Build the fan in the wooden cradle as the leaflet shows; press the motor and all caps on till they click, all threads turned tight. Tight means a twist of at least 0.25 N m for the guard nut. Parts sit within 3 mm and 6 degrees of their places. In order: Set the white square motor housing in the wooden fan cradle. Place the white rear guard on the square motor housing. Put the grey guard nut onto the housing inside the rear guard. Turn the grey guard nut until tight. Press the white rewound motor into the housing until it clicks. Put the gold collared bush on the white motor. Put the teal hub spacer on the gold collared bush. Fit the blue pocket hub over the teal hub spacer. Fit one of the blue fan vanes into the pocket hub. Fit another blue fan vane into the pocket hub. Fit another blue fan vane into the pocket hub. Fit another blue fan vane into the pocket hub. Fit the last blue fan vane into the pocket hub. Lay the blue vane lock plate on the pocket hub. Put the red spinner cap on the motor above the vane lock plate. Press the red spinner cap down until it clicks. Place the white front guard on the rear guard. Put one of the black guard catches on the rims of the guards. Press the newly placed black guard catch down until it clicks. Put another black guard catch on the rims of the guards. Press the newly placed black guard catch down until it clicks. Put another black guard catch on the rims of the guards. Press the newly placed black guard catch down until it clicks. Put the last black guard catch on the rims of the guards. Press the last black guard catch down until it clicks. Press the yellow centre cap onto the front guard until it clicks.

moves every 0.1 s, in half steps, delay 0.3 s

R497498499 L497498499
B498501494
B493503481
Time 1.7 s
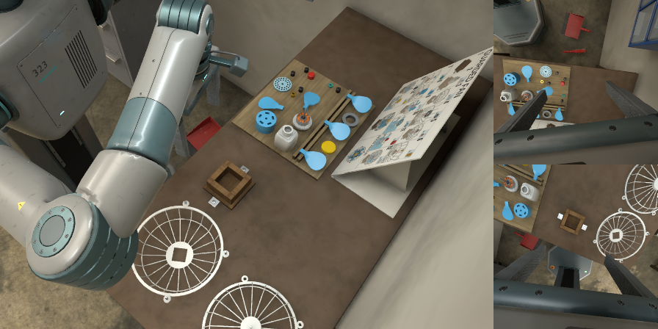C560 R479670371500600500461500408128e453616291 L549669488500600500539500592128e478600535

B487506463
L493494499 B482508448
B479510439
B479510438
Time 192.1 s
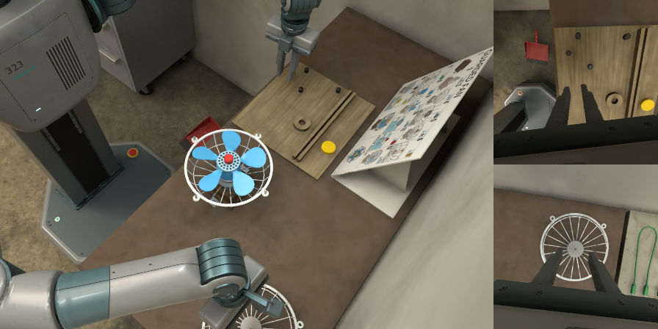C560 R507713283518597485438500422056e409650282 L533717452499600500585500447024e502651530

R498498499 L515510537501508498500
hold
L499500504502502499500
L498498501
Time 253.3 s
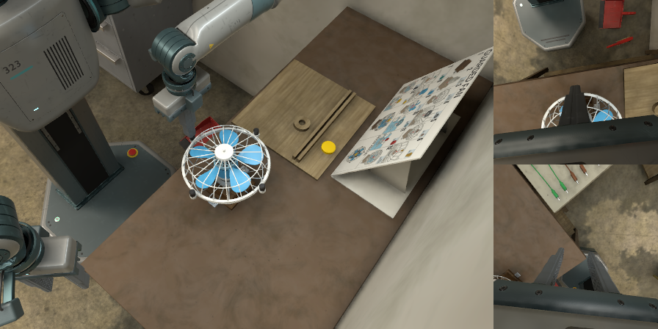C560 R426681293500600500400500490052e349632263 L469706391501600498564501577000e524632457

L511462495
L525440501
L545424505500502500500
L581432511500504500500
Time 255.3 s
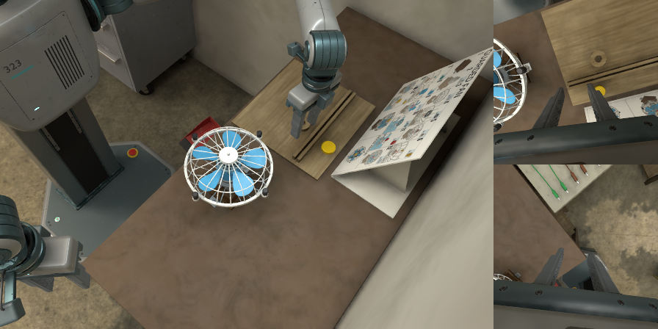C560 R426680293500600500400500490052e349631263 L545711399499600500573501569050e524644482

L562542506
L534524502
hold
hold
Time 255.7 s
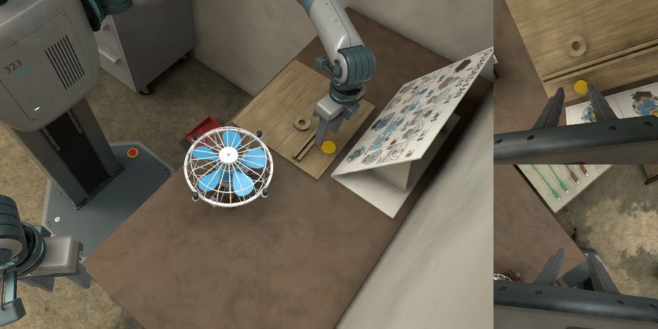C560 R426680293500600500400500490052e349631263 L559721401499600500574501567050e525649480

hold
hold
hold
hold
hold
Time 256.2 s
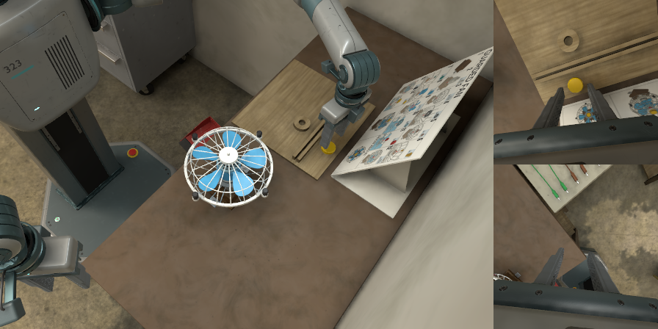C560 R426680293500600500400500490052e348631263 L562724401500600500574500567050e525650478

L498496499
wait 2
L498512499
L498526501e502510491
L498546501e502516491
L498554501498502501500
L498548501
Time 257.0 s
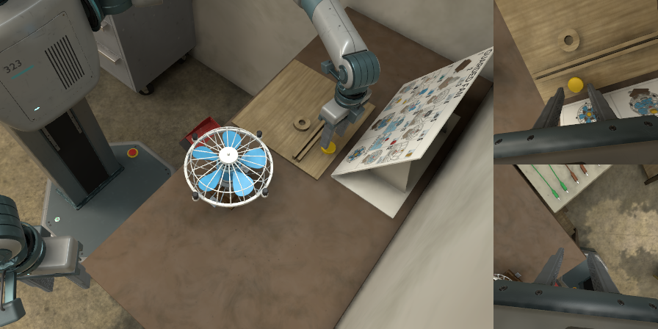C560 R426680293500600500400500490052e349631263 L562724401500600500574500567050e525651478

L496536501
L498518501500500500500
hold
L498502501
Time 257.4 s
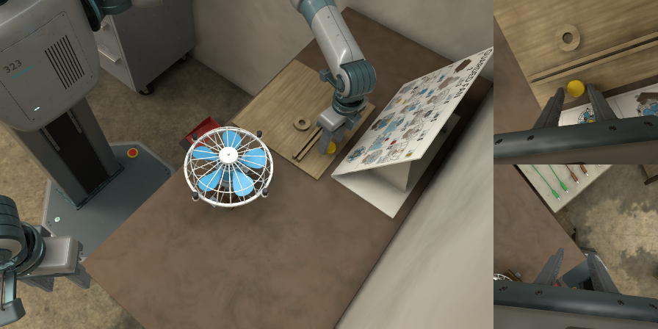C560 R426680293500600500400500490052e349631263 L562733401500600500575500566050e526654477

hold
L498498501500500500460
L498498501500500500460
L498498501500500500461
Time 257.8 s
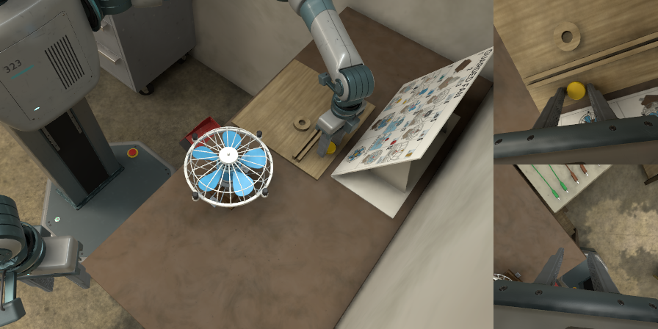C560 R426680293500600500400500490052e349631263 L562734401500600500575500566050e526654477

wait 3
L498484501
L496470501
L486442494
L469420486
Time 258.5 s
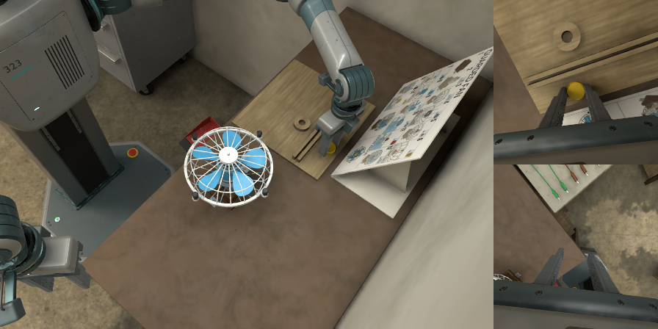C560 R426680293500600500400500490052e349631263 L562734401500600500575500566039e526654477

L444406473500502500500e500458492
L420406463500504500500e500454485
L405410455e500454479
L398412451500504500500
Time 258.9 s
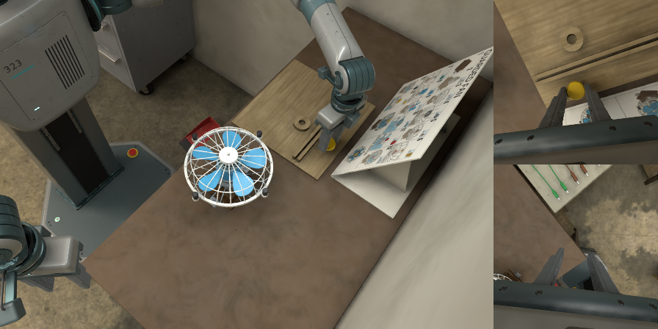C560 R426680293500600500400500490052e349631263 L559724399500600500575500566039e525650478

L395412450501504502500
L395412450501504502500
L395412450501504502500
L395414450501504502500e497452447
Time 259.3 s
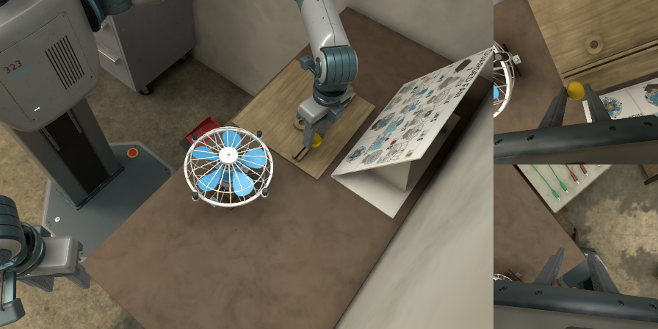C560 R426680293500600500400500490052e349631263 L546712392501600500576500565039e525644476

L391420449501504502500e494450443
L388428448500504500500e492450438
L382440445500506500500
L379452442500506500500
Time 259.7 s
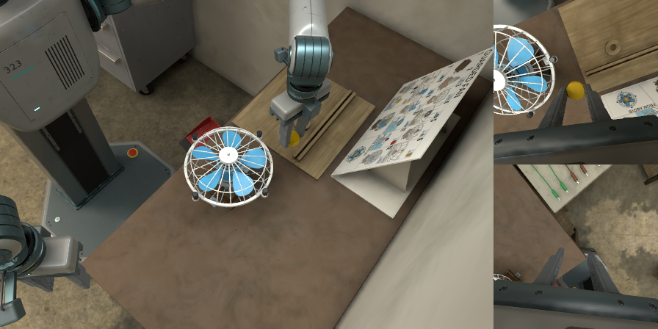C560 R426681293500600500400500490052e349631263 L527697383500600500578500563039e525635468

L381468444
L390482447501504502500
L413492461
L440500474
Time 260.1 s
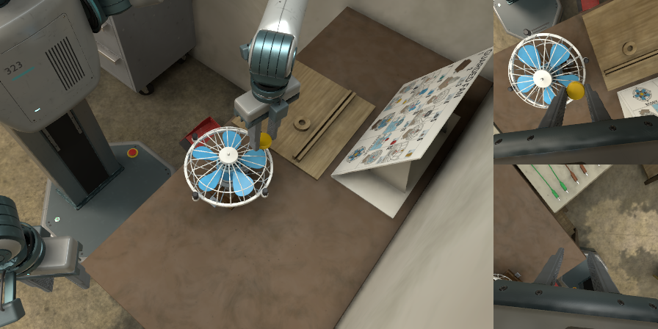C560 R426680293500600500400500490052e349631263 L509688374501600500579499561039e523629457

L464502486498502501500
L479504494
hold
hold
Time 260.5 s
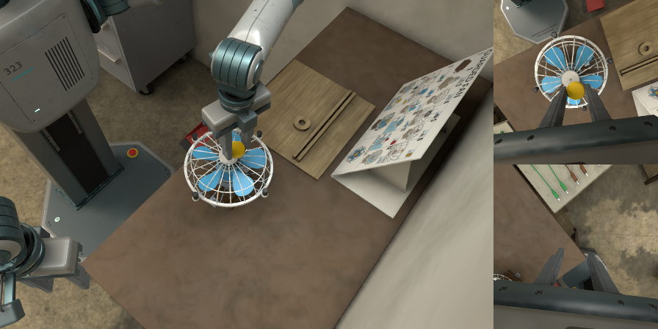C560 R426681293500600500400500490052e349631263 L497688368500600500580500560039e522627449

hold
hold
hold
hold
L501498504
